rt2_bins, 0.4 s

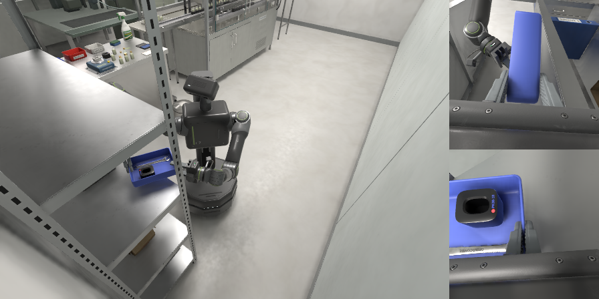R 491 -399 1024, 62 16 -77, 25 -97 0, 4. L 497 -204 1015, -43 -90 0, 0 0 -100, 45. Camera 1185 -112 1810, -69 15 -71, 18 98 3

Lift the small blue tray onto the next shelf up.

0 92 162 128 128 128 128 255 92 161 129 128 128 128 175
